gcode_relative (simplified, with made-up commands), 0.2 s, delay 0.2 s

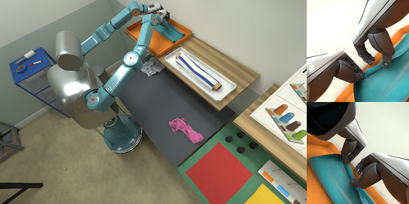R 762 15 450, 47 15 -87, 83 27 49, 25, tips 15 27 125, 21 67 125, 4 67 126. L 786 73 455, 51 -14 -85, -82 24 -52, 0, tips 14 -37 125, 18 -50 125, 4 -48 126. Base. Camera 146 -798 1073, 21 47 -86, 79 -60 -13

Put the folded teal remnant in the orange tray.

T1 G91 G1 X1.0 Y-0.1 Z-2.4
T2 G91 G1 X0.0 Y0.0 Z0.0 A0.0 B0.0 C0.0 S0.4
